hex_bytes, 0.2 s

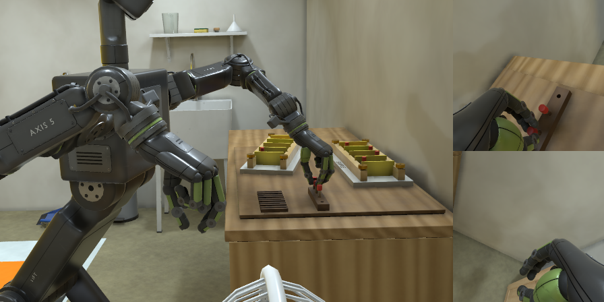R -55 259 731, 0 100 0, 98 0 -19, 14, tips 15 32 124, 24 61 126, 7 62 125, -10 40 66, -21 39 60. L 233 381 1372, 0 100 0, -86 0 50, 6, tips 15 -34 124, 24 -54 125, 7 -56 125, -10 -40 65, -21 -39 59. Base. Camera 445, -1 21 98, 100 3 0

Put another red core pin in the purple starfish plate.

800800800800800800DA48008008008008008008008008008008008008008008008007FD775800800800FFF8007E87F77FD80C7FC7FB8147F78008007EF7FE8077E7800800800
